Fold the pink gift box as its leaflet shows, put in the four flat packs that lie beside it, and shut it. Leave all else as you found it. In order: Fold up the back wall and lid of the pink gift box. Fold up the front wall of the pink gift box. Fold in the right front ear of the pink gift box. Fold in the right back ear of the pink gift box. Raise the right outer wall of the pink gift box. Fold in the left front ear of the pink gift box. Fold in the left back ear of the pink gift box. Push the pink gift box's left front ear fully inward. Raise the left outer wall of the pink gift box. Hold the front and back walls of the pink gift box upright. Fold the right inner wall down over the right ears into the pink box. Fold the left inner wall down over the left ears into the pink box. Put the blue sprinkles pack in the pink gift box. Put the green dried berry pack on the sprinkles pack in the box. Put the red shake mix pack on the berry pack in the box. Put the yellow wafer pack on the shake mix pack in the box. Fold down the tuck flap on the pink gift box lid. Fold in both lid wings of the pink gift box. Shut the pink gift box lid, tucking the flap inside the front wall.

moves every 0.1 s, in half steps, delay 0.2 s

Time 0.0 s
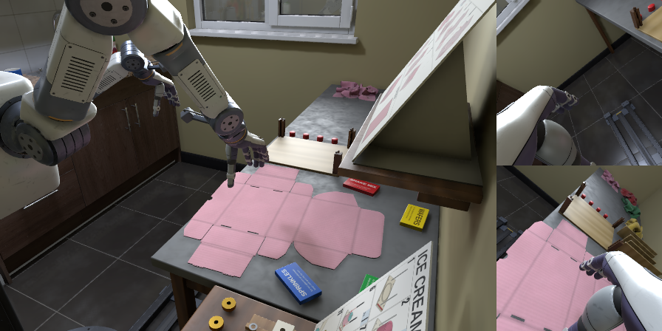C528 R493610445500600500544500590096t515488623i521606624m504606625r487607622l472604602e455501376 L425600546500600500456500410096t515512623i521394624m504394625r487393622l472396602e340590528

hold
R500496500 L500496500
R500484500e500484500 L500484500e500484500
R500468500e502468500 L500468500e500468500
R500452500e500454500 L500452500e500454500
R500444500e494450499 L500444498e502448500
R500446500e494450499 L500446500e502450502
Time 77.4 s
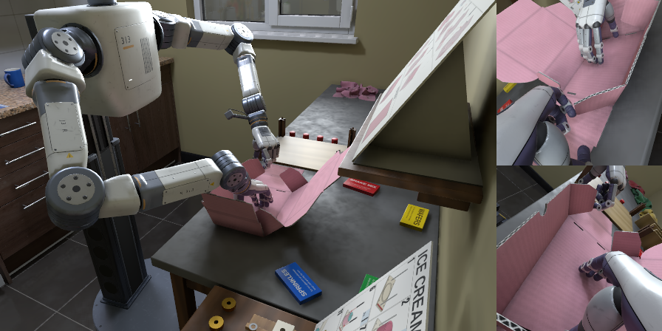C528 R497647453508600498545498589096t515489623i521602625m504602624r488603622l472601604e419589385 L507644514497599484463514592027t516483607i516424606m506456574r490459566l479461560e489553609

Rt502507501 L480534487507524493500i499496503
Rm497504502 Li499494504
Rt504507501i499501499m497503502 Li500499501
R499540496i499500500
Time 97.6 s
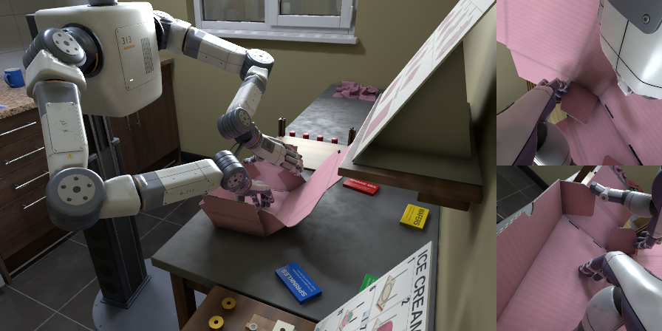C528 R498647453508600499546497589096t515488622i521601626m504603625r488603622l472601604e419590385 L514632489505581558404487526096t515536606i521370607m503369607r487370604l470377586e505568546

Ri500508496 L467504511m503502502e501502504
Rt498508502i500502499 L458502516m503503502e504492501
Ri499498501m503485502 L454506517i499501501e506486497
L452514517m503503502e505486491
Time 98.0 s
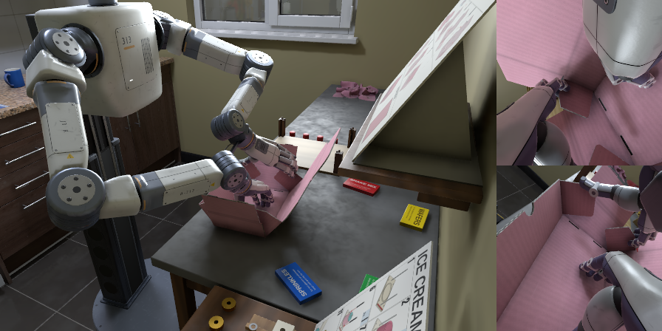C528 R498647453508600499546497589096t515488622i522605624m504603625r488603622l472601604e419590385 L508633491506581558404488526096t515536606i522369606m502368607r487370604l470377586e505569547

Ri500499500 L454520517500500502500i498502502m504503502e502488488
L467524511499500494500e498500486
L483526507496500484500i498503502e494512487
Rm503489501 L492526503495500481500m504501501
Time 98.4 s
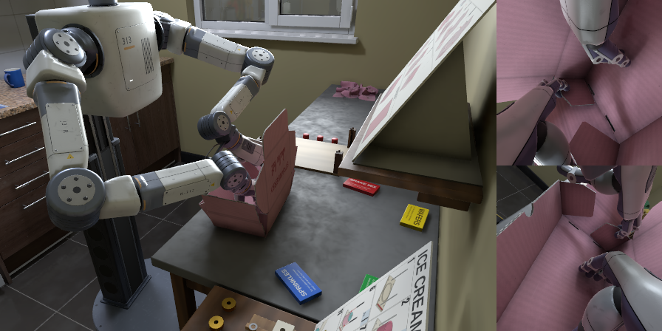C528 R497647453508600499545497589096t514488622i521602625m505600625r488603622l472601604e419590385 L499636494507582557404490527096t515536606i522369606m503370609r487370604l470377586e505567545

Rm502492501 L496522501495500483500
Rt500507501m502494502 L500516500498500488500i497504503
Rt501507501m501495502 Li497504503m505505502
Rm501495502 Lt502499502
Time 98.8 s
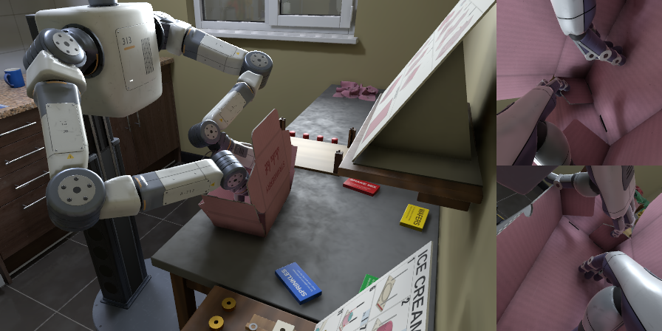C528 R497647453508600499545497589096t514489622i521602625m505598625r488603622l472601604e419590385 L498639494518582554404504527096t513537605i522369606m503367607r487370604l470377586e504570542

Rt501506501m501496502 Lm505505502
Rm501496502 Lt503499502i496504502m505505502
Rt502506501m501497502 Lt504498502i497506504m505506503r500501501l501500500
Rm501498502 L506506499t503496503i498505503m502503502r500503503
Rt502505501m501499502 L510502497t502491507i499507504m501505502r500505504l501502502
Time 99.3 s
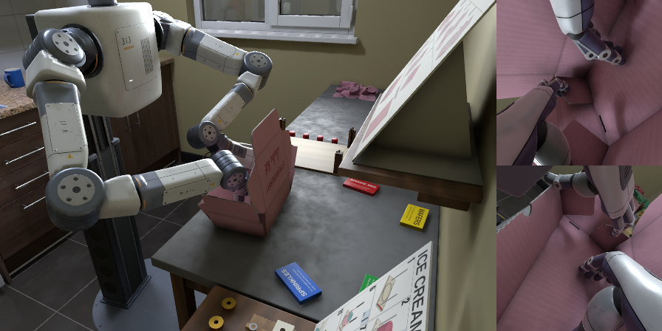C528 R497647453508600499545497589094t513491623i521602625m505598625r488603622l472601604e419590385 L498639494518582554404504526096t513536606i522369607m503368608r487370605l470377586e504570542

Rt503505501 L511500494502500502500t502481512i499512507m501507503r500505504l501502502
Rm501500502 L515496492t503470516i498517508m502510504l501502502
L515496492t504470515i498515507m502509503r500502502
Rm500501501 L517500493m502506503r500502502l500499500
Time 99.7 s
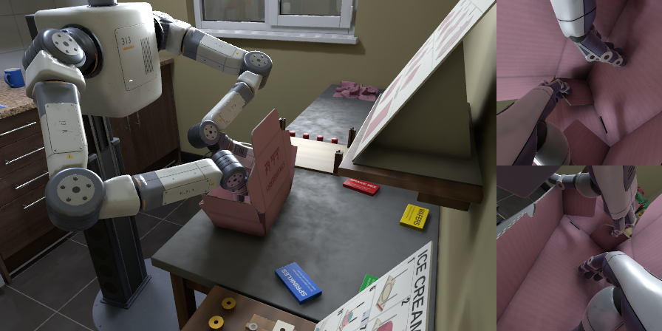C528 R497647453508600499545497589094t514492623i521602625m505599626r488603622l472601604e419590385 L499638494517582555404502527096t511533609i522377611m502373610r487375609l471381590e504569542

Rt504504501m500501501 L520504497500500498500t507478511i499505503m502503502r500502502l500500501
R496530499m500502501 L522504497500500498500t507486507i499501501r500502502
Rt505503501 L522506497t507494504i499499501m502500502r500503502l500502502
Rm501503501 L519506495t506495502i499500501m502501502r500504503l500503503
